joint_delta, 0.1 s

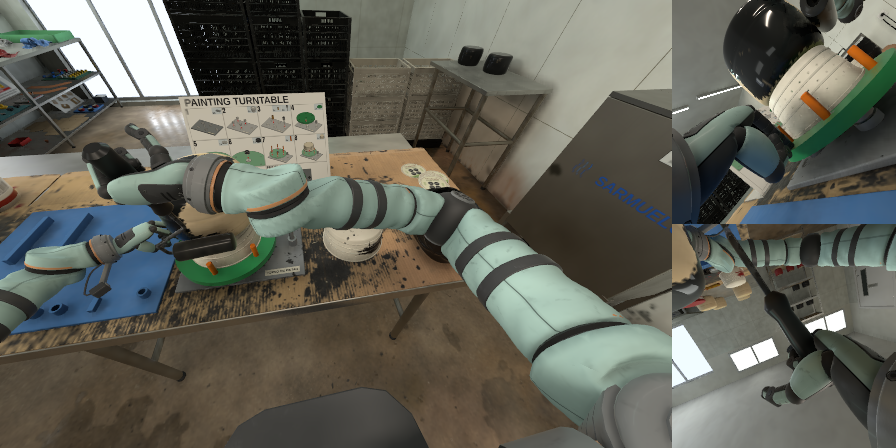R joints 79 24 -53 114 16 -30 -36, 425 191 1230, 74 57 36, -57 81 -13, 9, tips 13 12 105, 16 34 55, 5 33 55. L joints 35 63 -33 74 -37 58 67, 559 291 917, 35 -62 -70, -35 61 -71, 0, tips 18 -37 67, 14 -44 106, 5 -36 62. Torso joints 239. Base. Head -11 40. Camera 143 -14 1363, 66 -15 -74, -19 -98 3

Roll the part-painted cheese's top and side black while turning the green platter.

R591528513471588491532503t500500500i500503498m501503498 L501496497496498499499500t501500501i499499499m500500500 B500500500
